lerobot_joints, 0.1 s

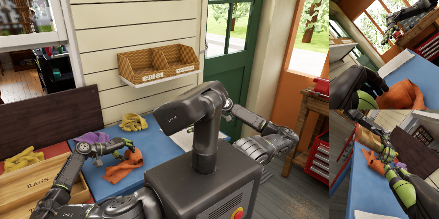R joints 12 73 -1 109 119 -68 -49, 402 -295 891, 11 30 -95, 38 87 32, 30, tips 55 104 74, 27 143 96, 4 153 102, -18 145 98, -40 123 86. L joints 59 35 -59 83 125 -55 -66, 507 16 850, 2 -57 -82, -2 82 -57, 32, tips 15 -25 124, 21 -71 125, 4 -72 125, -12 -70 122, -28 -73 110. Torso joints 292. Base. Camera -309 326 1536, 75 -48 -46, -54 -84 -2
{"right_j1.pos": 12.5, "right_j2.pos": 73.3, "right_j3.pos": -0.9, "right_j4.pos": 109.0, "right_j5.pos": 119.2, "right_j6.pos": -68.1, "right_j7.pos": -48.9, "right_grip.pos": 31, "right_thumb_x.pos": 55.4, "right_thumb_y.pos": 103.6, "right_thumb_z.pos": 74.0, "right_index_x.pos": 26.6, "right_index_y.pos": 143.3, "right_index_z.pos": 96.4, "right_middle_x.pos": 4.5, "right_middle_y.pos": 153.5, "right_middle_z.pos": 101.8, "right_ring_x.pos": -17.9, "right_ring_y.pos": 144.8, "right_ring_z.pos": 97.7, "right_little_x.pos": -40.0, "right_little_y.pos": 122.8, "right_little_z.pos": 85.6, "left_j1.pos": 59.2, "left_j2.pos": 34.7, "left_j3.pos": -59.0, "left_j4.pos": 82.9, "left_j5.pos": 124.6, "left_j6.pos": -54.7, "left_j7.pos": -66.5, "left_grip.pos": 33, "left_thumb_x.pos": 15.3, "left_thumb_y.pos": -25.0, "left_thumb_z.pos": 123.7, "left_index_x.pos": 21.1, "left_index_y.pos": -71.3, "left_index_z.pos": 125.1, "left_middle_x.pos": 4.2, "left_middle_y.pos": -72.4, "left_middle_z.pos": 125.0, "left_ring_x.pos": -12.3, "left_ring_y.pos": -70.0, "left_ring_z.pos": 122.0, "left_little_x.pos": -28.1, "left_little_y.pos": -72.8, "left_little_z.pos": 109.7, "t1.pos": 291.8, "forward.pos": 0.0, "left.pos": 0.0, "turn_left.pos": 0.0}

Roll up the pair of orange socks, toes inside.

{"right_j1.pos": 12.4, "right_j2.pos": 73.3, "right_j3.pos": -0.8, "right_j4.pos": 109.0, "right_j5.pos": 119.2, "right_j6.pos": -68.1, "right_j7.pos": -48.9, "right_grip.pos": 31, "right_thumb_x.pos": 55.5, "right_thumb_y.pos": 103.5, "right_thumb_z.pos": 74.0, "right_index_x.pos": 26.7, "right_index_y.pos": 143.4, "right_index_z.pos": 96.4, "right_middle_x.pos": 4.5, "right_middle_y.pos": 154.0, "right_middle_z.pos": 102.0, "right_ring_x.pos": -18.0, "right_ring_y.pos": 144.9, "right_ring_z.pos": 97.5, "right_little_x.pos": -40.0, "right_little_y.pos": 122.8, "right_little_z.pos": 85.5, "left_j1.pos": 64.5, "left_j2.pos": 34.6, "left_j3.pos": -61.7, "left_j4.pos": 82.8, "left_j5.pos": 121.5, "left_j6.pos": -57.9, "left_j7.pos": -61.6, "left_grip.pos": 46, "left_thumb_x.pos": 15.5, "left_thumb_y.pos": -17.5, "left_thumb_z.pos": 124.2, "left_index_x.pos": 21.1, "left_index_y.pos": -75.6, "left_index_z.pos": 125.1, "left_middle_x.pos": 4.2, "left_middle_y.pos": -76.4, "left_middle_z.pos": 124.9, "left_ring_x.pos": -12.3, "left_ring_y.pos": -77.0, "left_ring_z.pos": 122.0, "left_little_x.pos": -27.1, "left_little_y.pos": -79.2, "left_little_z.pos": 109.5, "t1.pos": 291.8, "forward.pos": 0.0, "left.pos": -0.1, "turn_left.pos": 0.0}
